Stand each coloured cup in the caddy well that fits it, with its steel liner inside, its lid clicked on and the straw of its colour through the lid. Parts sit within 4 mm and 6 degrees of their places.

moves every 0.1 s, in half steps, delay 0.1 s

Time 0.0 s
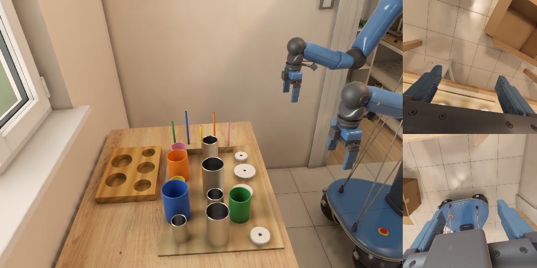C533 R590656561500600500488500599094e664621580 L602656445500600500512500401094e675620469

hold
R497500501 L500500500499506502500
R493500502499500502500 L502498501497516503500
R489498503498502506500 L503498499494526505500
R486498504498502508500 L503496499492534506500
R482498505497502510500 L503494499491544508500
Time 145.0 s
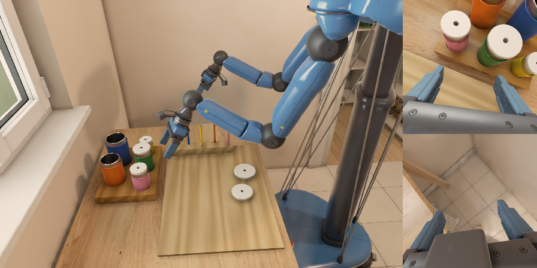C533 R487675623455587518546506588094e585648585 L454670483448584485472500596094e556653476

L592526460498484502500
L592526460498482502500
L590528461499482504500
L590530461497482505500
L591530463496480503500
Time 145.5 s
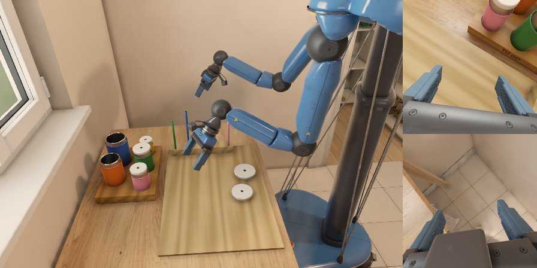C533 R487675623455587518546506588094e585648585 L482678471447581475456499590094e589658469

L591530465496480503500
L591528463498478502500
L591526463498478502500
L589524465496478503500
L582520468496478503500
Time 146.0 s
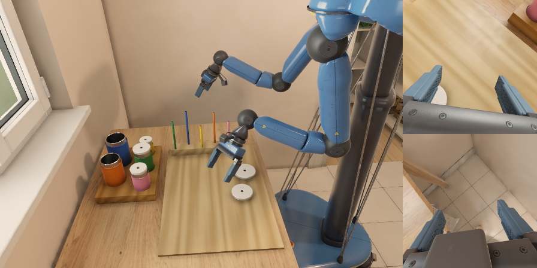C533 R487675623454587518546506588094e585648585 L504685462451579464441500580094e609654463

L568518473498480500500
L553518478500486500500
L538518485500490500500
L523516492500492500500
L511512496
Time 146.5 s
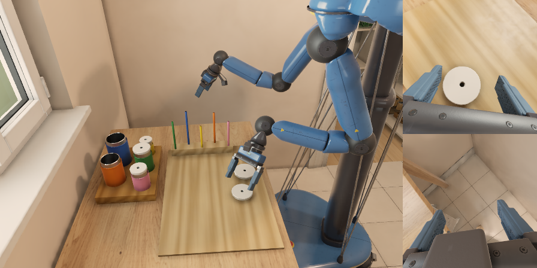C533 R487675623454587518546506588094e585648585 L522690455456578455429500570094e624648458

hold
hold
L500500500
hold
L500502500
L500512498498498500500
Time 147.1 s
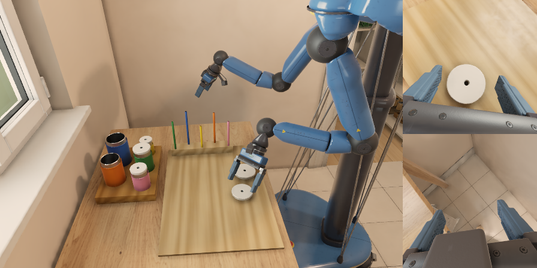C533 R487675623454587518546506588094e585648585 L523692454457578455427500569094e625648457

L502524498
L502528498500498500500
L502526500
L500522500
L500520500500500500460
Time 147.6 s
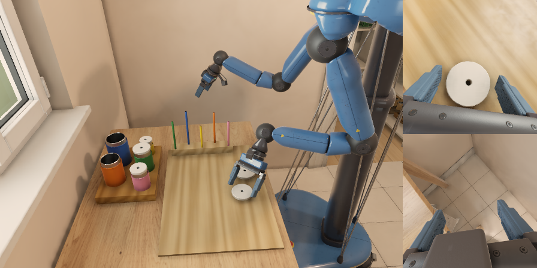C533 R487675623454587518546506588094e585648585 L523699454457578454426500568094e625648457

L500514500500500500460
L500508500500500500460
L500504500
hold
L500500500500500500460
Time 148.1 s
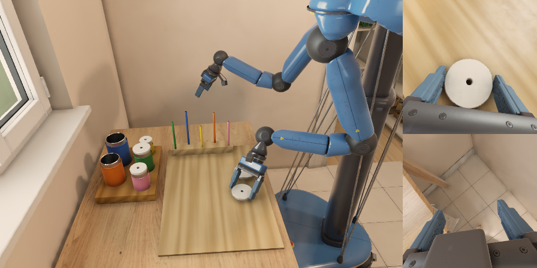C533 R487675623454587518546506588094e585648585 L523701454457578453426500567079e624648457

L500500500500500500490
L500500500500500500490
L500500500500500500490
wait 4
L500486500500502500500
L494472501
L478460504500506500500
L461454507500510500500
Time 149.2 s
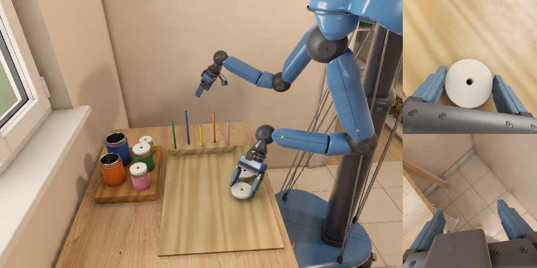C533 R487675623454587518546506588094e585648585 L523698454457578454427500568079e624648457

L437450510500512500500
L417450514500516500500
L409452515500518500500
L407456515500518500500
L407458515500516500500
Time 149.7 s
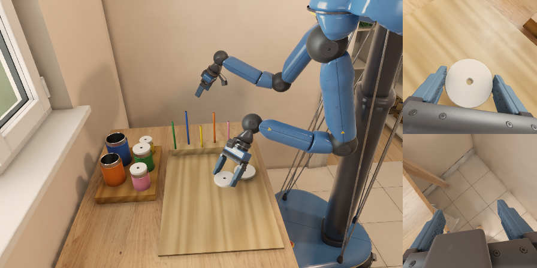C533 R487675623454587518546506588094e585648585 L504685457452578460437500577079e610654464

L407458515500516502500
L407458515500516502500
L405458516500516500500
L405462516500516500500
L405464516500516502500
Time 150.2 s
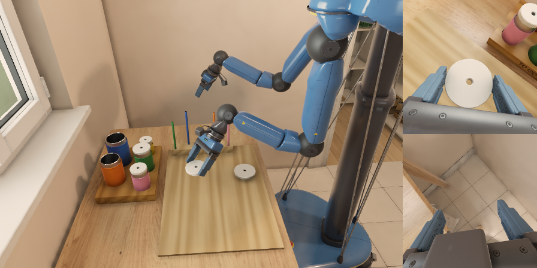C533 R487675623454587518546506588094e585648585 L478674461446578468449500586079e583658470

L403468516500514502500
L403472516500514500500
L404476518500514500500
L402482519500514502500
L401486517500514502500
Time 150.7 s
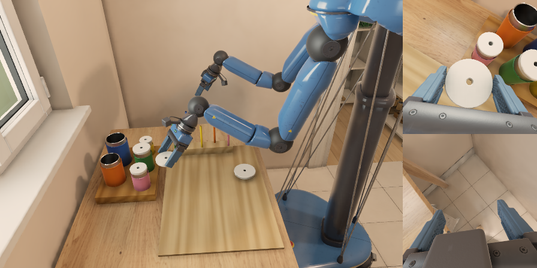C533 R487675623454587518546506588094e585648585 L451666466442578476462500592079e557653473

L401488517500512500500
L401488517500512500500
L401490517500512502500
L401490517502510502500
L403490516500508502500
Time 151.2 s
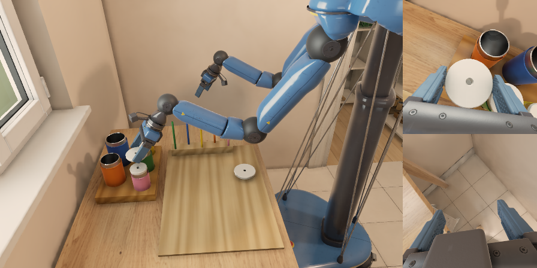C533 R487675623454587518546506588094e585648585 L423662471440578483473501596079e534642474

L414492516500508502500
L427498514500506502500
L447504508500504500500
L463510507
L478512504500502502500
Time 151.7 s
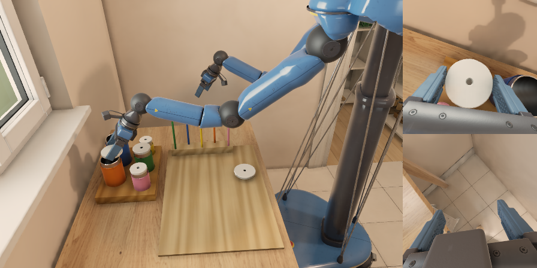C533 R487675623455587518546506588094e585648585 L400661474439578487480500598079e516625475

L493512503
L498508500
hold
hold
L502506500
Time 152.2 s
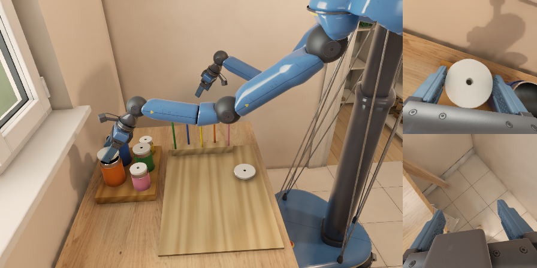C533 R487675623455587518546506588094e585648585 L397664475438577488480500598079e513622476

L502514500
L500516500
L500512500
L500512502
L502516502502500498500
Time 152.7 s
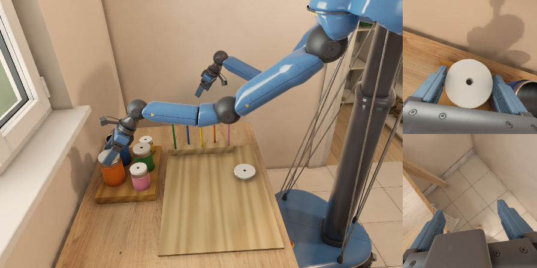C533 R487675623455587518546506588094e585648585 L397668475438577487480500598079e513622476

L502520500
L502530500
L502536500499500496500
L502540500501500494500
L502542500
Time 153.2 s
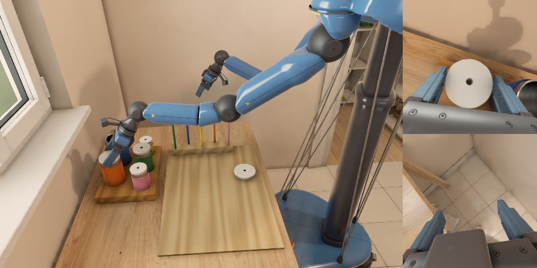C533 R488675623454587518546507588094e585648585 L397669475437577487480500598079e513621476

L502538500
L502522500501500494500
L502504500501500496500
L502490500
L502480500
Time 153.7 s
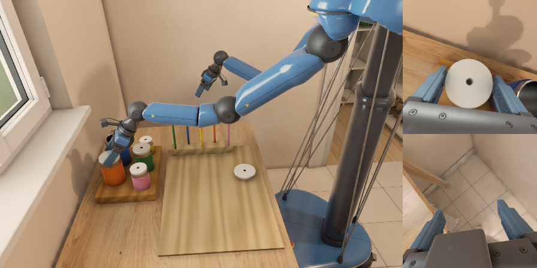C533 R487675623455587518546506588094e585648585 L397669475438577488480500598079e513622476

L500470500
L502470500
L502482500
hold
hold
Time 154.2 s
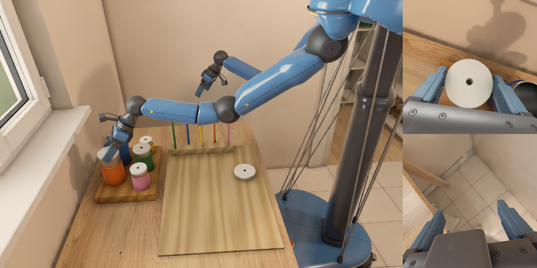C533 R487675623454587518546506588094e585648585 L397664475439578488481500598079e513622475

hold
L502496502
hold
L502502500
L500514500500500502500
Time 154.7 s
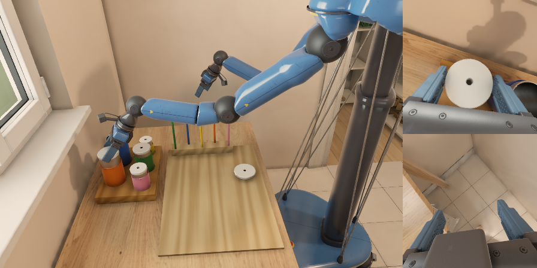C533 R487675623455587518546506588094e585648585 L397664475439578488481500598079e513622476

L500520500
L502520500
L500512500498500500515
L500506500
L502504500500500500500
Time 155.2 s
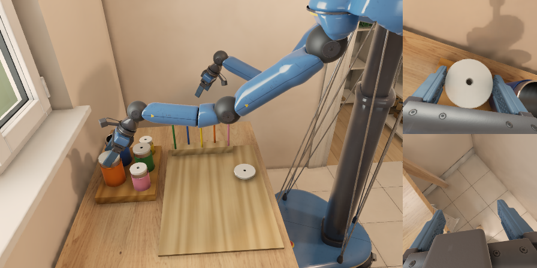C533 R487675623455587518546506588094e585648585 L397669475438577487480500598080e513622476

hold
hold
hold
hold
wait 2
L500476500
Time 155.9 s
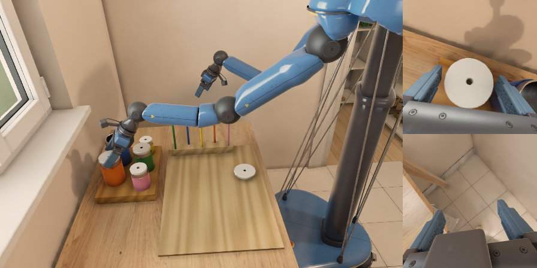C533 R487675623455587518546506588094e585648585 L397669475438577488480500598094e513622475

L504456499
L523452502
L547460503500498500500
L574480504500496500500
L595502507500496500500
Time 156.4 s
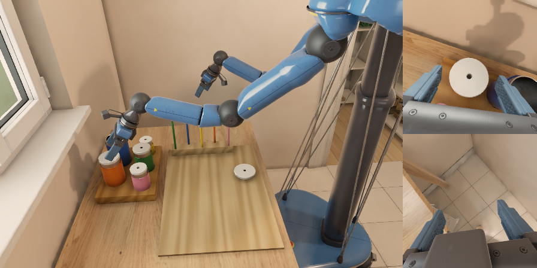C533 R487675623455587518546506588094e585648585 L402660475438577487480500598094e517627476

L605516507500494500500
L607518506500494500500
L605518507500494498500
L605516507500494498500
L607516506500494498500
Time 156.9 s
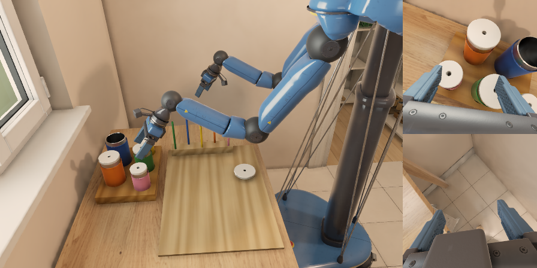C533 R487675623455587518546506588094e585648585 L430662477438577484475500597094e540646476

L607516506500492500500
L605518507500492500500
L605520507500494498500
L605524507500494498500
L605526507500494500500
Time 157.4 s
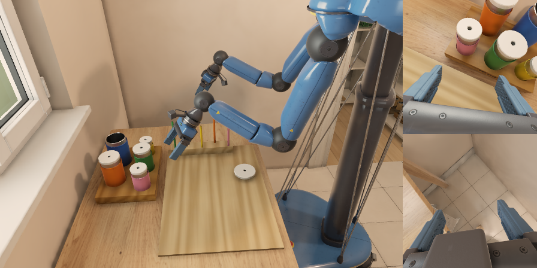C533 R487675623455587518546506588094e585648585 L460667479440577481470500595094e566656474

L603530507500494500500
L603534507500494498500
L601536507
L601534507500498500500
L601534507500498500500
